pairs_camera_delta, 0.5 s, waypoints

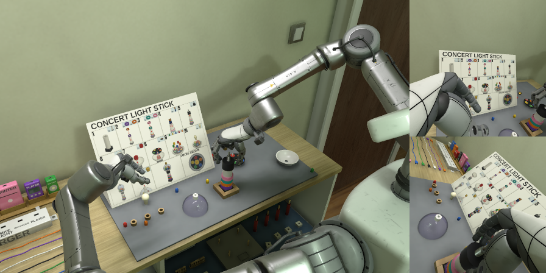R 81 83 1307, -3 81 59, -95 -21 23, 50, tips 13 18 134, 26 84 136, 7 84 136, -11 44 71. L -176 112 1092, 60 39 69, 46 53 -71, 13, tips 15 -30 134, 16 -71 135, 7 -47 80, -11 -43 71. Base. Camera 986, 3 -81 -59

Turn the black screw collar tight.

R: position x=+0 y=+0 z=+0 rotation rx=-0.6 ry=+0.0 rz=+0.2 grip=-10 thumb thumb_x=+1 thumb_y=+5 thumb_z=+0 index index_x=+0 index_y=-6 index_z=+0 middle middle_x=+0 middle_y=-6 middle_z=+0 ring ring_x=+0 ring_y=+0 ring_z=+0 | L: position x=+0 y=+0 z=+0 grip=-1 thumb thumb_x=+0 thumb_y=+0 thumb_z=+0 index index_x=+0 index_y=+1 index_z=+0 middle middle_x=+0 middle_y=+0 middle_z=+0 ring ring_x=+0 ring_y=+0 ring_z=+0 | base forward=+0 left=+0 turn_left=+0.0
